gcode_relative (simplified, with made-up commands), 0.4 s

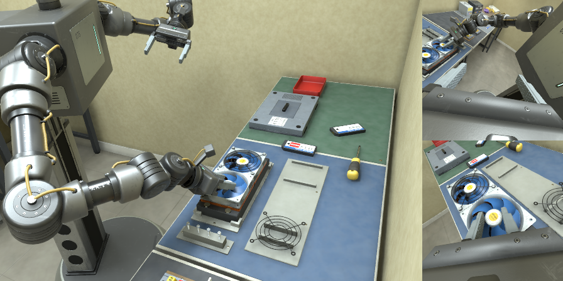R 537 -291 77, 64 49 -59, 61 -79 1, 38. L 350 70 336, -28 -88 -38, -95 20 24, 110. Base. Camera 553 -1069 717, -5 84 -54, 100 2 -7

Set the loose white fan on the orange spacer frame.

T1 G91 G1 X0.5 Y0.9 Z-2.6 A0.0 B0.0 C0.0 S28.6
